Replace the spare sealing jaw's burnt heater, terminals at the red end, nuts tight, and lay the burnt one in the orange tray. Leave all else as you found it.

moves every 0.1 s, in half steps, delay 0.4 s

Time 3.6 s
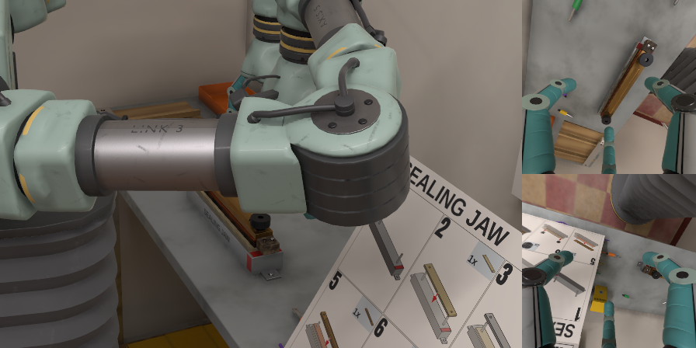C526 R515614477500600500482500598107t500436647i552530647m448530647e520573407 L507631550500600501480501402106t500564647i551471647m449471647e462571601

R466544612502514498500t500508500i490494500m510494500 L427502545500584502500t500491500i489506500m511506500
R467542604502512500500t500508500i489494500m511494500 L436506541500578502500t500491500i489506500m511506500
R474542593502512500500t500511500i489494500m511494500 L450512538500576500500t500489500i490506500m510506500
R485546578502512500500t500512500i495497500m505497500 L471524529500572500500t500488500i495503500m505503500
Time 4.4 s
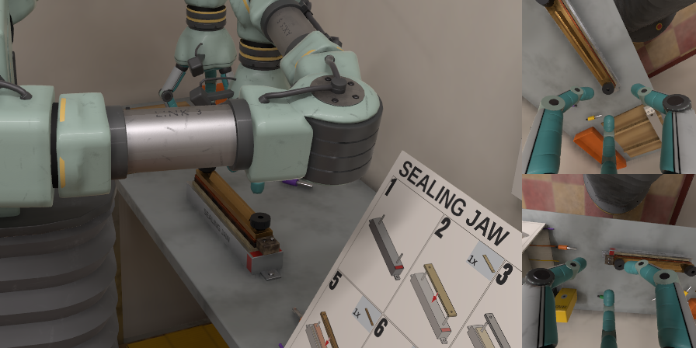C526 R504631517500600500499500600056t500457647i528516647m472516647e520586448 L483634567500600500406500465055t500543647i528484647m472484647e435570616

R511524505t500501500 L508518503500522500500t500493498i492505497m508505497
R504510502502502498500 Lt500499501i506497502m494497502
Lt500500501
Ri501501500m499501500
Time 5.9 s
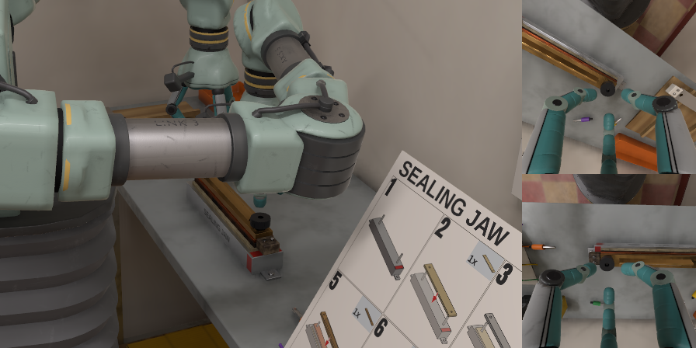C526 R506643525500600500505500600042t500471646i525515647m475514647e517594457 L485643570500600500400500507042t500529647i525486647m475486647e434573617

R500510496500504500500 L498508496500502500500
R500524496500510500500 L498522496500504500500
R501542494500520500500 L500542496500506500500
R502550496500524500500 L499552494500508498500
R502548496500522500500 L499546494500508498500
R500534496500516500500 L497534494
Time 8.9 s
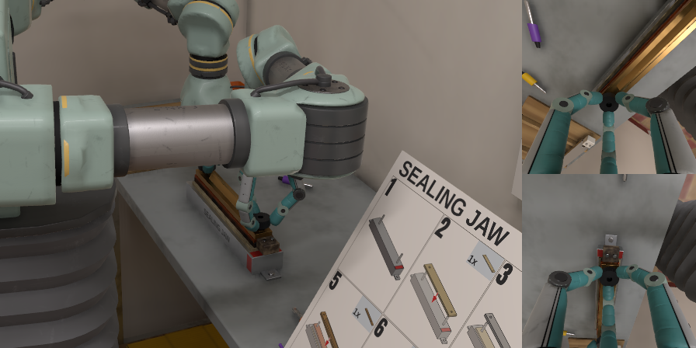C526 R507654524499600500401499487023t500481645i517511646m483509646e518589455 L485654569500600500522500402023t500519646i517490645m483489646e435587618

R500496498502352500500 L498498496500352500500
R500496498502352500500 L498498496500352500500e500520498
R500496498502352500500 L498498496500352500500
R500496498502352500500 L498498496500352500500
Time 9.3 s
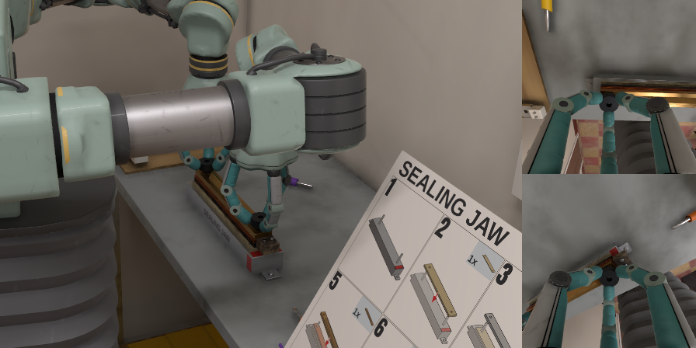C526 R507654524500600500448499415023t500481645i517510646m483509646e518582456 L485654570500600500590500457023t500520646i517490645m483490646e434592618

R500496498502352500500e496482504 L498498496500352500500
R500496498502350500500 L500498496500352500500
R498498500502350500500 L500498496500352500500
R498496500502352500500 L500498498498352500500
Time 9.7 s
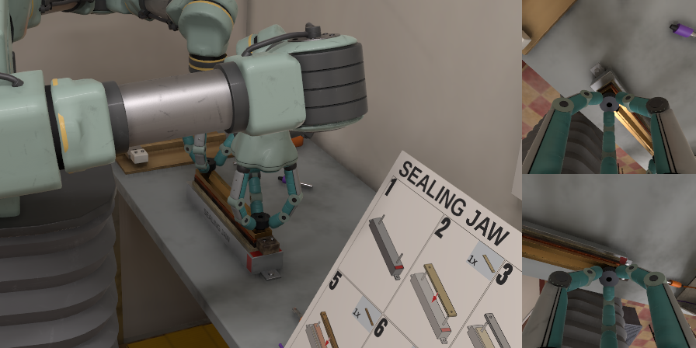C526 R507654524500600500534500406023t500480645i517510646m483509646e517577457 L485653570500600500590500544023t500520646i517491645m483490646e433595618

R498496498500352500500 L500498498498352500500
R498498498500352500500 L500498498498352500500
R498498498500352498500 L500498498500352502500
R498498498502360500500 L498498498500360502500
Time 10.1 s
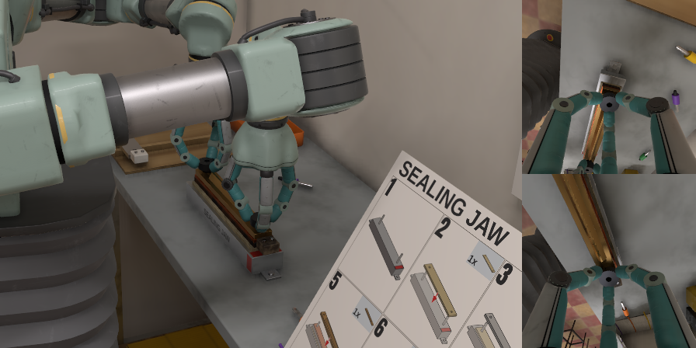C526 R507654524500600500595500469023t500480646i517510646m483509646e517573458 L485653569500600500522500598023t500520646i516491645m483490646e433600617

R498498498502402500500 L498498498500402500500
R498498498500450500500 L498498498500450500500
Lt500489495i491505496m512510493
R498498498500498500500 Lt500488495i490506495m514511492
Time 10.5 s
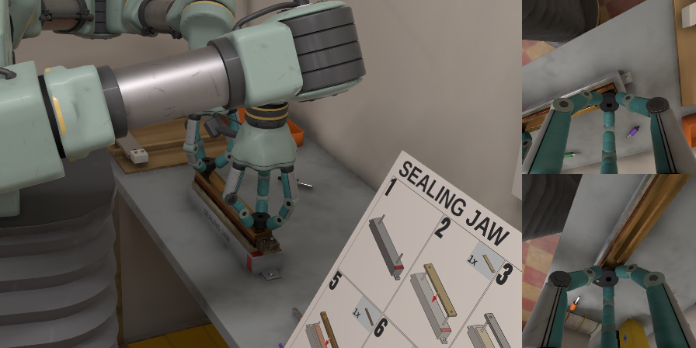C526 R507654524500600500584500554023t500480646i517509646m483509646e515570459 L485653569500600500437501578023t500520646i516490645m483490646e433606616

Lt500487495i489507495
R498496498500508500500t500508497i490493495m511496495 L498498498500508500500t500490496i491505496m511509494
R498494498500550500500t500503499i496498499m504498499 L498494498500550500500t500497499i497502499m504503499
R498492498500596500500t500499500i501500500m499500500e504512496 L498492498500598500500t500501500i501500500m499500500
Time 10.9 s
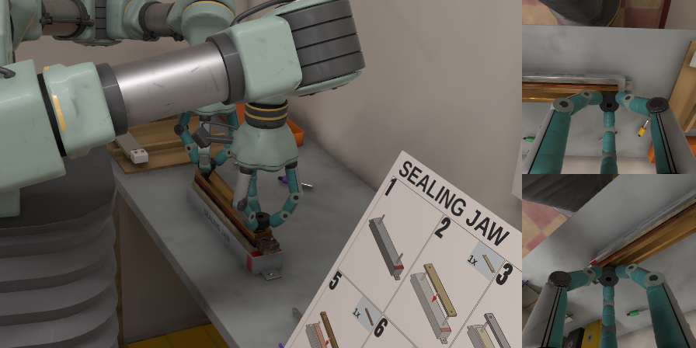C526 R507654524500600500562500578023t500480646i517509646m483509646e515568460 L485653569500600500416500554023t500520646i516490645m483490646e433609615

R498492498500632500500t500498500i501502500m498500500e506520495 L500492498502634498500t500502500i502499500m499499500
R498492498500644500500t500497499i502502499m497501499 L500494498502644498500t500504500i503499500m498498500
R498494496500648500500t500497500i503503500m497501500 L498494496500648498500i503499500m498498500
R498498496500648500500i503502500m498501500 L498496496500648500500
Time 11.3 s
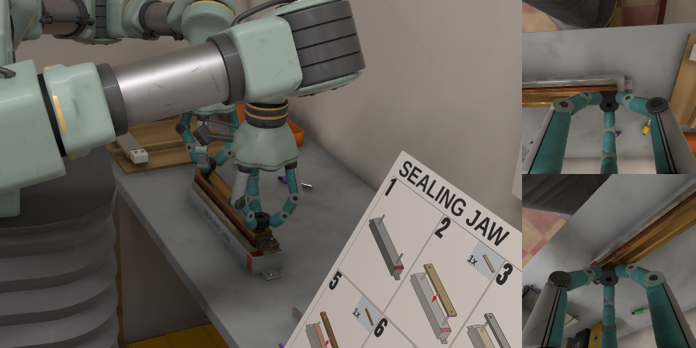C526 R507654524500600500573500568024t500479646i518509646m483510646e515568460 L485653569500600499425500566024t500520646i517489646m482490646e433609615

R498498496500648500500i503502500m497501500 L498496496500648500500t500502500i502499500m498498500
R500498498500648500500t500499500i502501500m498502500 L500498498502648500500t500502500i502499500m498498500
R500498498500650500500t500498500i502501500 L500496498500648500500t500502500i502499500
R500498498500648500500m499501500 L498496498500648500500
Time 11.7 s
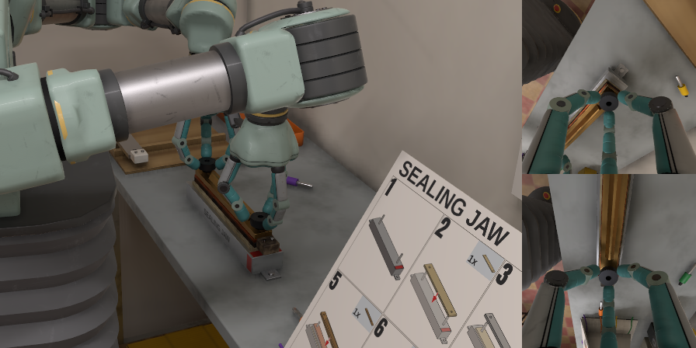C526 R507653525500600500599500488031t500476646i520511646m480511646e516571458 L485653569500600500502500600031t500524646i520488646m479489646e433602617

R500498496500648500500e505530493 L498496498500646500500
R498498496500648500500 L498498498500646498500t500501500
R498498496498648500500 L500498496500648498500m499500500
R498498498498648500500 L500498496500648498500i501500500
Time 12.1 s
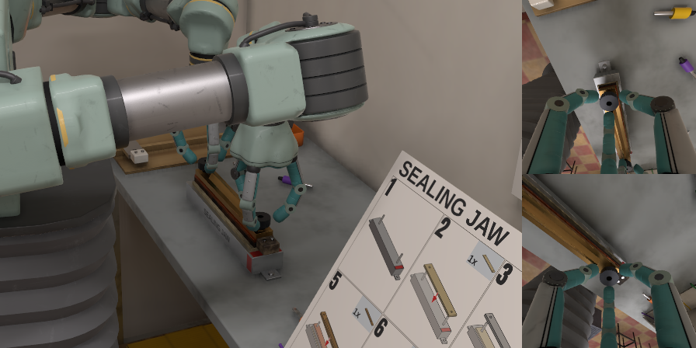C526 R507653525500600500553500415036t500474646i523513646m478513646e517574457 L485653569500600500580500560036t500526646i522487646m478487646e434597617

R498498498500648500500 L498496498500648498500
R498498498500648500500e502538500 L498496498500648500500
R498498496500648500500 L498496498502648500500
R498498496498648500500 L500496496502648500500
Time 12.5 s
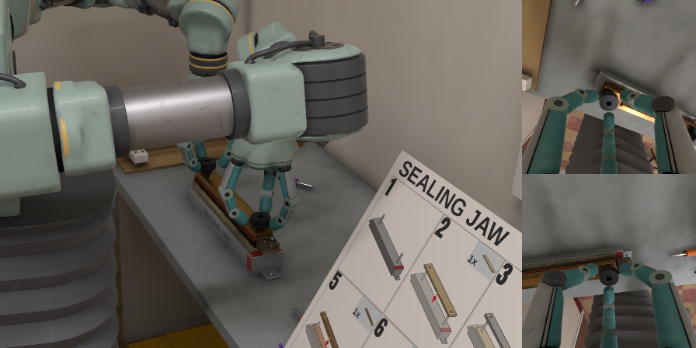C526 R507653524499600500466500406037t500473646i523513646m477513646e518579456 L485653569500600500597500476037t500527646i522487646m477487646e434592618

R500498496498648500500 L498496496500648498500
R498498498500648500500 L500498498500648500500
R502500500500648498500e496546502 L498502498500648500500
R504504500500648498500m496494501 L500504498500648500500
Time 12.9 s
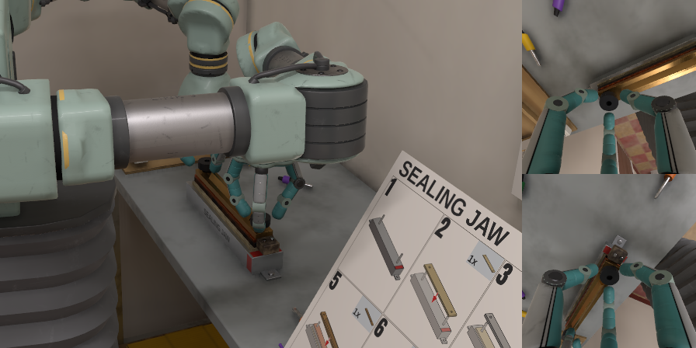C526 R507653524500600500405500468037t500473646i523513646m477513646e518585455 L485653569500600500541500409038t500527646i523487646m477487646e434588618

R500506498498648500500 L500502498500648500500
R498502496500632500500t500503500i497499500m502498500 L500500498500630500500t500497500i498501500m503502500
R496498496500548500500t500511500i490495500m510494500 L498498498500548500500t500489500i491505500m510506500
R498496496502452500500m511495500 L498496496500452500500
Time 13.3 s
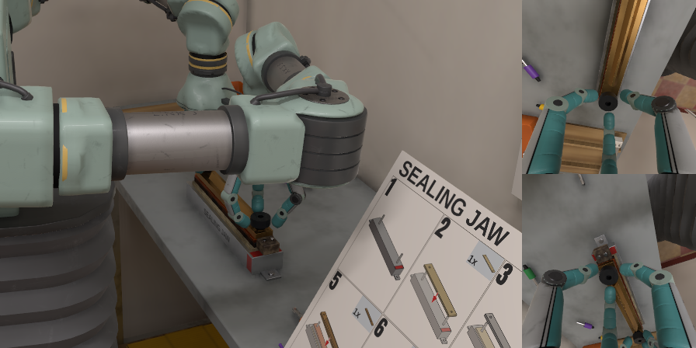C526 R507653524500600500416500554037t500473646i523513646m478514646e518591455 L485653569500600500454500411038t500527646i523487646m477487646e435584618

R498496498500380500500t500510500i491495500m509495500 L498496498500382500500t500490500i490506500m509505500
R500498498500356500500t500502498i497497497m505498497 L498498498500356500500t500498499i498501499m504503498
R498498498500352500500t500506495i491492493m511495492 L498498498500352500500t500494496i492504495m510507493
R500498498502352500500t500511493i486490490m516492489 L498498498500352500500t500489493i486507490m515511489
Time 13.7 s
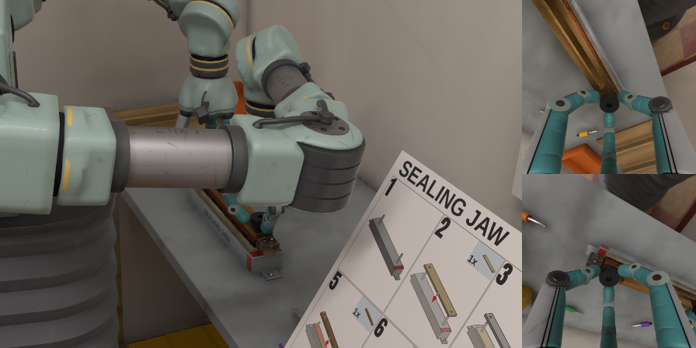C526 R507654524500600500460500592026t500479647i519511647m481510647e517598455 L485654569500600500413500451027t500521647i519489646m481489647e435581618

R500496498502352500500i487490492m515493491 L500498498500352500500t500488493i484507491m515511490
R500494498502352500500m514494493e500470504 L498496496500352500500t500488494e502516498
R500494498502352500500t500508496i489491493m512496494 L498494496500352500500i485506493m513510492
R500494498502352500500t500509496m513495493 L498494496500352500500
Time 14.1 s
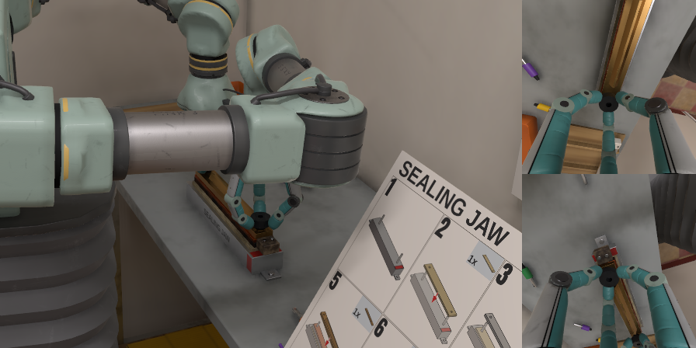C526 R507654524500600499405500531024t500480646i517511646m483509646e518591455 L485654569500600499478499402024t500520647i518491646m484489647e435585618

R500494498502352500500i488490493m514494493 L498494498500352500500m513511492
R498494498502352498500m515493493 L498496498500352502500
R498494498502352498500 L498496498500352502500
R498494498502352500500 L498496496500352500500
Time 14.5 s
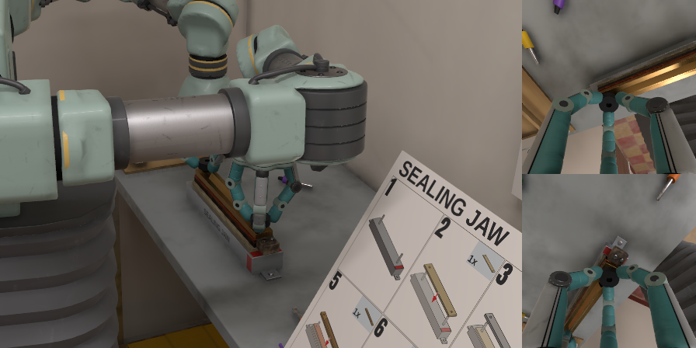C526 R507654524499600500416499445023t500481645i517511646m483509646e518585456 L485654569500600500562499422023t500519646i518491646m484490646e434588618

R500494498500352500500 L498494496500352500500
R500494498500352500500 L498494498500352500500
R500494498502352500500 L498494498500352502500
R500494498502352500500 L498496498500352502500
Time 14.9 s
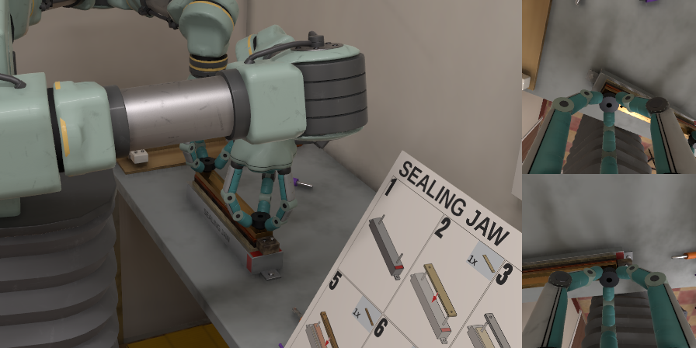C526 R507654524500600500491500400023t500481645i517511645m483509646e518579457 L485654569500600500600500500023t500520646i517491645m483491646e434593618

R500494498502352500500 L498496496500352500500
R498494498502352500500 L498496496500352500500
R498494498502352500500e497492506 L498494498500352500500
R498494498502352500500t500510495i489490493m515495492 L498494498500352500500
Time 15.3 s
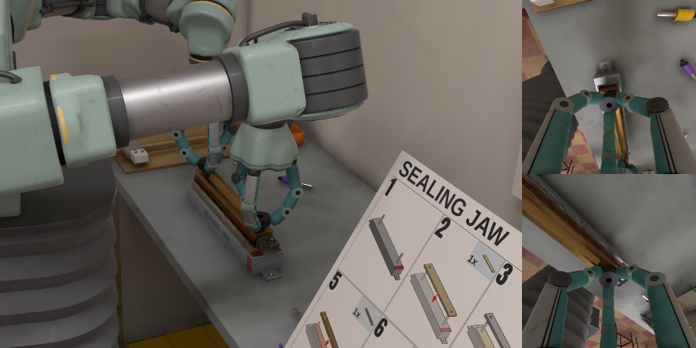C526 R507654524499600500572500431023t500481645i516510645m482509646e517574458 L485654569500600500562500578023t500520646i517491645m483491646e433598617

R498494498502352500500 L498496498500352500500
R498494498502360498500 L498496498500360500500
R498494498500402498500 L498496498500402500500
R498494498500450500500t500511495m514495493 L498496498500450500500
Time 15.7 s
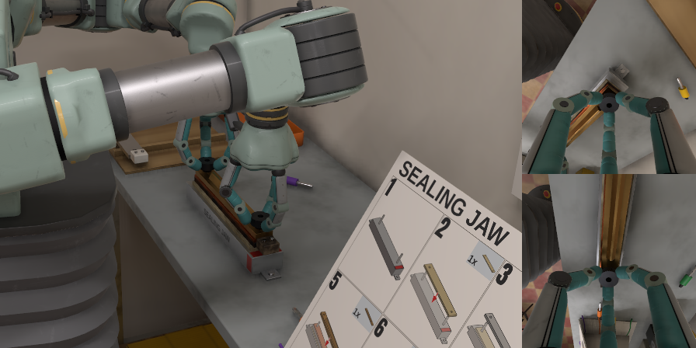C526 R507654524499600500599501513023t500480646i516510645m483508646e516571459 L485653569500600500477500597023t500519646i517491645m483491646e433603616

Rt500509496i491492495m511496495 Lt500491496i488504495m511510493
R498494498500498500500t500507497i493493496m509498496 Lt500493497i491503496m509509495
L498496498500500500500
R498494498500508500500t500505498i495495497m507498497 L498494498500508500500t500494498i493503497m507506496
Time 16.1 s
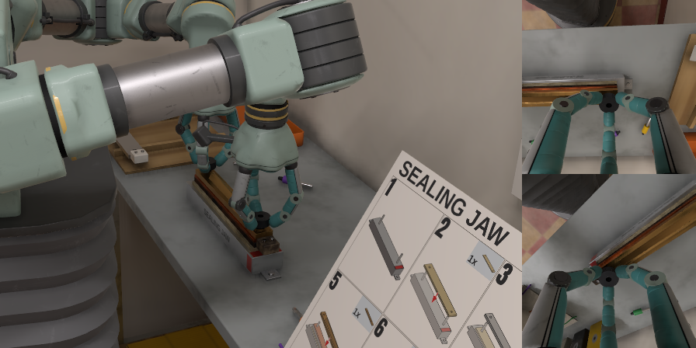C526 R507654524500600500564500577023t500480645i517509645m483509645e515569459 L485654569500600500417501556023t500519646i517490645m483490646e433609615

R498492498500550500500t500502499i498498499m502499499 L498492498500550500500t500498499i498501499m503502499
R498490498500598500500t500499500i500501500m499500500 L498490498500598500500t500501500i501500500m500499500
R496490498500632500500t500498500i501502500m498500500 L498492498500634500500t500502500i502500500m499499500
R498494496500644500500t500498500i502502500m497501500 L498492496500644500500t500503500i503499500m498498500
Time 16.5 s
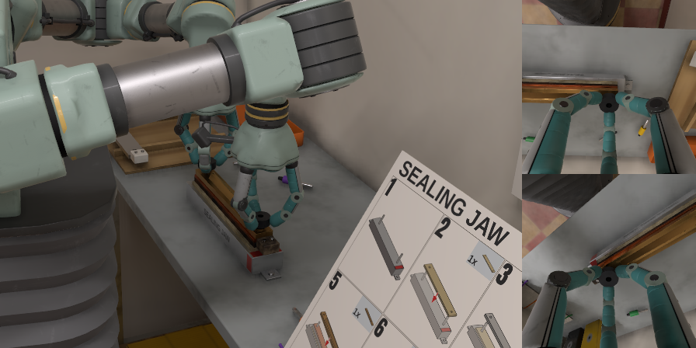C526 R507654524500600500562500578024t500479646i518509646m483509645e515568459 L485653569500600500416501554024t500520646i517490646m482491646e433610615

R498498496500648500500t500498500i503502500 L498496496500646500500t500504500i503499500m497498500
R498500496500648500500 L500496496500648498500t500503500
R498498496500648500500e506528497 L500498498500648498500
R500498496500648500500t500499500i501501500m498501500 L500496498500648498500t500501500i502499500m498499499
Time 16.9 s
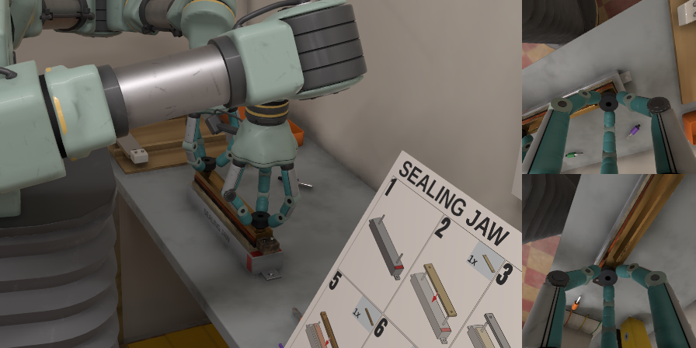C526 R507653525500600500595500533028t500477646i519510646m481510646e515569459 L485653570500600499459501591028t500521646i519489646m480490647e433606616

R500498498500648500500t500499500i501501500m498502500 L498496498502648500500t500502500
R500498498500648500500t500499500 L498496496502648500500m499499500
R498498498500648500500i501501501 L498498496502648500500
R498498496500648500500t500499501m499501501 L500498498500648498500
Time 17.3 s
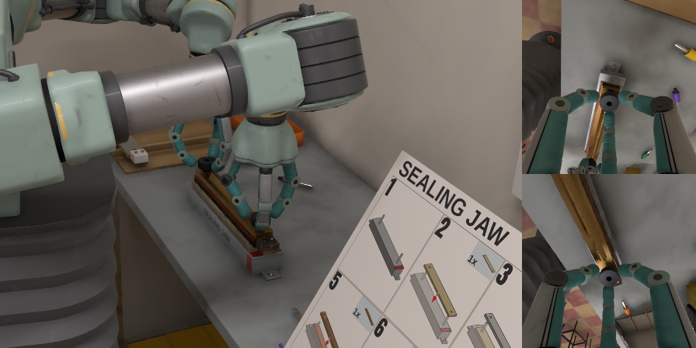C526 R507653525500600500584500446032t500475646i521512646m479511646e516572458 L485653569500600499545500589034t500525646i521488646m478488647e433600617

R498498496500648500500t500499500 L498496498500648498500
R498496498500648500500t500499500 L498496498500648500500
R498496498498648500500i501500500 L498496496500648500500
R498496498500648500500 L500498496500648500500
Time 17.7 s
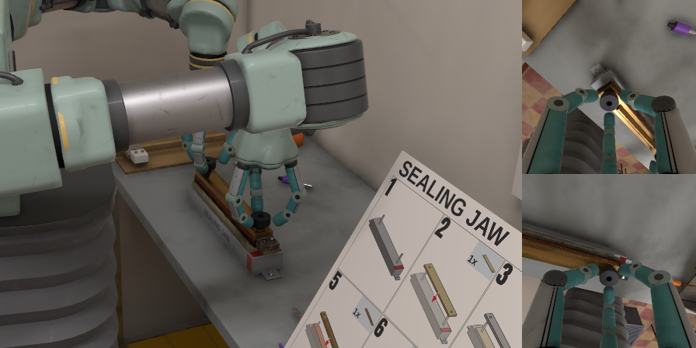C526 R507653525500600500511500401035t500474646i522513646m478513646e517576457 L485653569500600500598500520037t500527646i523487646m477487647e434594618

R498498496500648500500e502540498 L500498498500648500500
R498498496500648500500 L498496498500648498500
R498498496500648502500 L498496498500646500500
R500498498500648500500 L498496498500646498500
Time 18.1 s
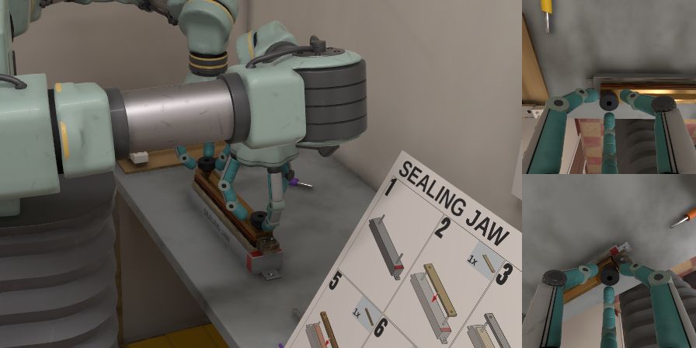C526 R507653525500600500429500430037t500473646i523513647m477513647e518580456 L485653569500600500576500436037t500527646i523487646m477487647e434590618

R502500498500648500500 L498500498502648500500
R502504498498648500500m498497500 L500502498500648500500
R500504498498648500500 L500502496500648500500
R498500498500632500500t500504500i496498500m504498500 L500500496500632500500t500497500i497502500m504502500
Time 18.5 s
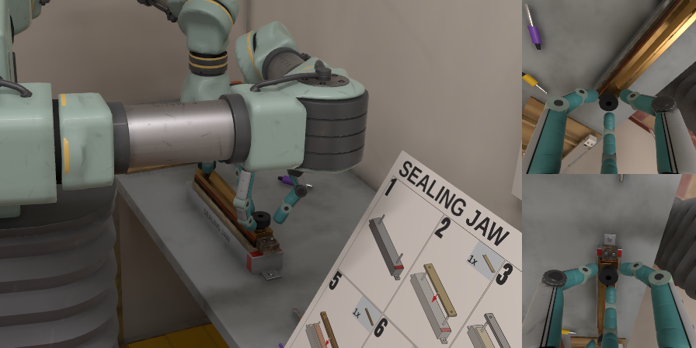C526 R506653524499600500401499512038t500473646i524513647m479517647e518587455 L485653569500600500498500400037t500527646i523487646m477487647e434586618

R496498498500548500500t500511500i489494500m511494500 L498498496500548498500t500489500i490506500m511506500e504488498
R496496496502452500500t500511500i489494500m511494500 L498496498500452500500
R498496496500382500500t500504500i497499499m503499499 L498496498500380500500t500492500i493504500m504502499
R500498498502358500500t500503497i495497496m505497496e502468502 L498496498500358500500t500499498i497501497m505504496
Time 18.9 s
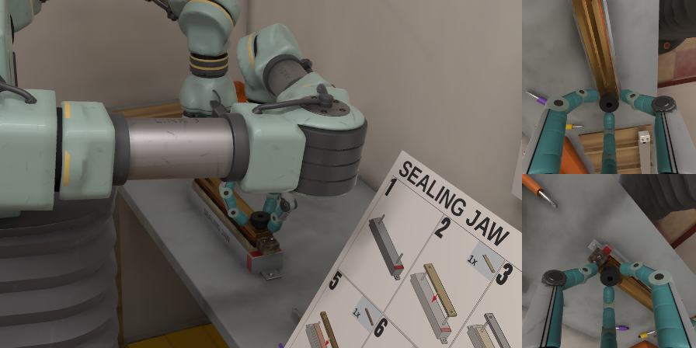C526 R507654525500600500447500585038t500473646i524513647m477513647e518594455 L485653569500600499421500439037t500527646i523487646m477487647e435582618

R500498498500352500500t500507495i490493492m511494492 L498498498500352500500t500496496i492504494m509507493
R500496498502352500500t500511494i485489491m516491491 L498498498500352500500t500492495i487506492m514510492
R498496498502352498500m515492492 L498496496500352500500t500490495i486507492m514510492
R498494498502352500500 L498494496500352500500t500490495
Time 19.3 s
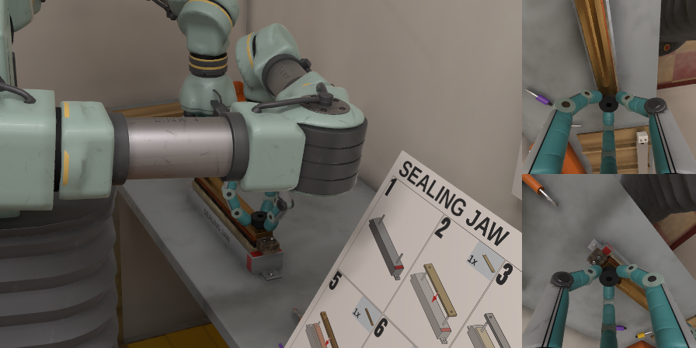C526 R507653524500600500428500570025t500480647i518511648m482510648e518593455 L485653569500600500438500422025t500520648i518490648m482489648e435582618

R500494498502352500500 L498494496500352500500i486506493
R500494498502352500500 L498494496500352500500
R500494498502352500500 L498494496500352500500
R500494498502352498500 L498494496500352500500
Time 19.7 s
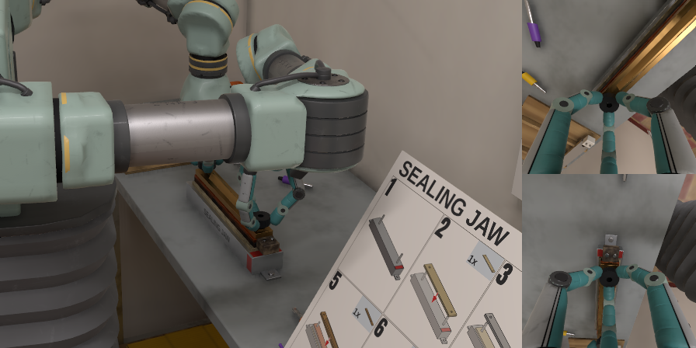C526 R507654525500600500401500487023t500480645i517510646m484509646e518587455 L485653570500600500522500403023t500520645i517491646m483490646e434586618

R500494498502352498500 L498494496500352500500
R500494498502352500500e496478504 L498494496500352500500
R500494498502352500500 L500494496500352500500
R500494498502352500500 L500494498500352500500
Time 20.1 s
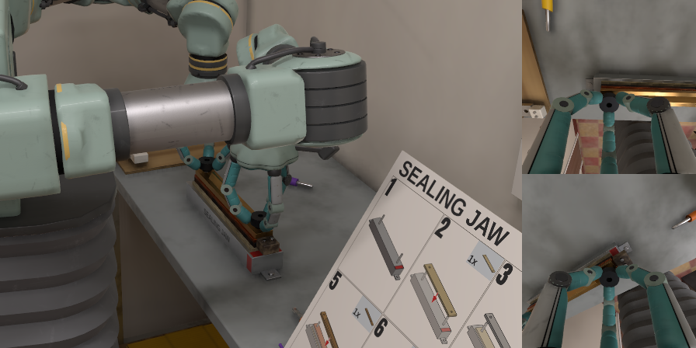C526 R507654524499600500448499415023t500481645i517510646m483510646e518581456 L485653569500600500590500457023t500520645i517491645m483490646e434591618

R498494498502352500500 L500494498500352500500
R498494498502350500500 L498494498500352500500
R498494500500352500500 L498494498500352500500
R498494498502352498500 L498494498500352500500
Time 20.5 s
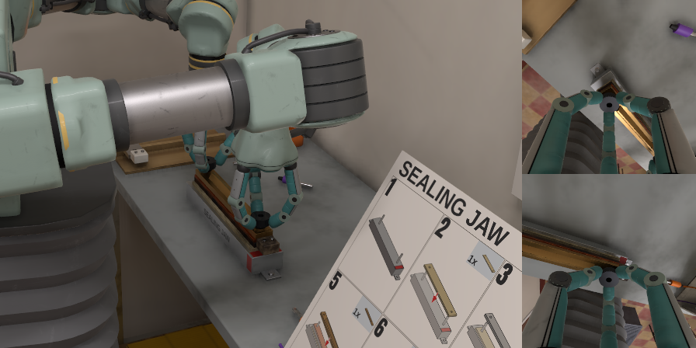C526 R507654524499600500534500406023t500480646i517510646m483509646e517576457 L485653569500600500590500544023t500520645i517491645m483490646e434595618

R498494498502352498500i487490492m515493492 L498494498500352500500
R498494498502350500500 L498494498500352500500m513510492
R498494498500352500500 L498494498500352500500
R498494498500360500500 L498494498500360500500
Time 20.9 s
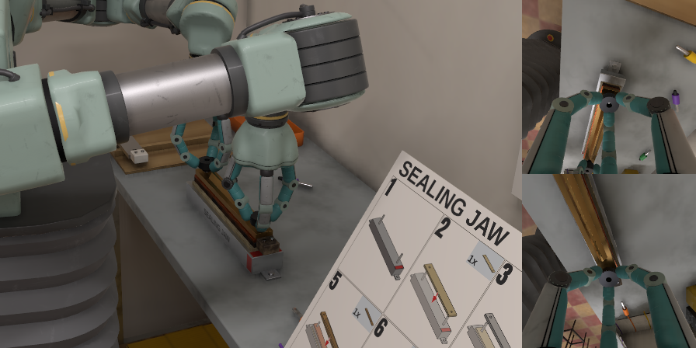C526 R507654524499600500595500468023t500480646i517510646m483509646e516572458 L485653569500600500522500598023t500520645i517491645m483490646e433601617

R498494498500402500500 L498494498500402500500
R498494498500450500500 L498494498500450500500
Lt500492497i489506495m511508494
Li488506494m512509494
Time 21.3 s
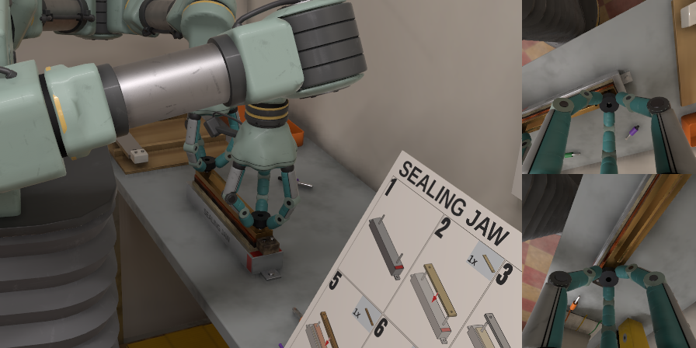C526 R507653524500600500584500555023t500480646i517509646m483509646e515569459 L485653569500600500437500578023t500520645i517490645m483490646e433607616

Lt500490496i486507493m513510492
L498496498500500500500t500494498i491504496m508507496
Lm509507495
hold
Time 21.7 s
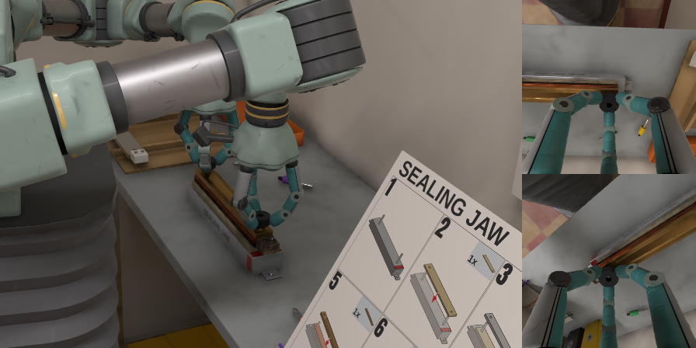C526 R507653524500600500562501578023t500480646i517509646m483509646e515567460 L485653569500600500416500554023t500520645i517490646m483491646e433610615

R498492498 Lt500492497i490505495m510508494
Lt500494497i491504496m509507495
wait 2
R498492498500548500500t500506498i493495497m507496497 L498494498500550500500t500497499i495502498m504504498
R498490498500598500500t500501500i499500500m501500500e504514498 L498492498500600500500t500500501i499500500m501500500
R498490498500638500500t500499500i501501500m499501500e505516493 L498492498502638500500t500501500i502500500m499499500
R498492498500646500500t500498500i502502500m498501500e506520495 L498494496500646498500t500503500i503500500m498497500
R498496496500648500500t500497499i503503499m497501499e506520495 L498496496500648498500t500504500i504500500m497497500
R498498496500648500500t500497499m497500499 L498496498500648500500t500503500i503499500
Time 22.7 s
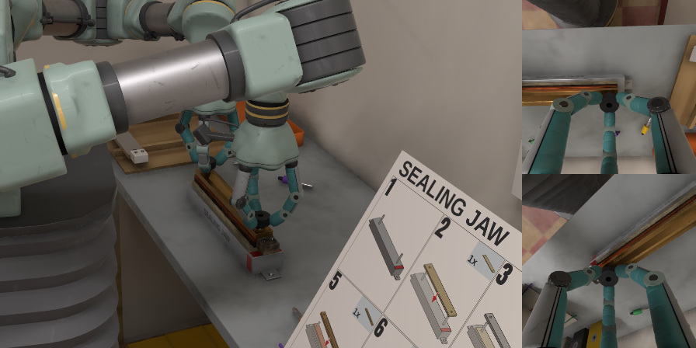C526 R507653524500600500572501569024t500479646i518508646m483510646e515567460 L485653569500600499424500565024t500521646i517489646m482492646e433609615

R498498496500648500500t500498500i502501500 L498496498502648500500t500502500m497498500
R498498496500648500500 L500496496502648500500t500502500i502499500
R498498496498648500500i502501501m498501501 L500496496500648498500i502499500
R498498496498648500500t500499501i502502501 L498496496500648500500m499499500
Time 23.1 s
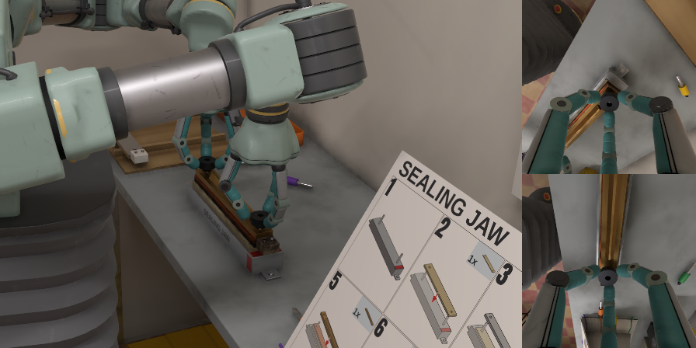C526 R507652525500600500599501488030t500476646i520511646m480512646e516570459 L485653569500600500502500600031t500524646i520488646m479489646e433603617

R498498498500648500500 L498496498500646500500
R500498498500648500500t500499500m499501500e505530493 L498498498500648500500
R498498496500648500500 L500498498500648500500
R498498496500648500500 L500496498500648498500
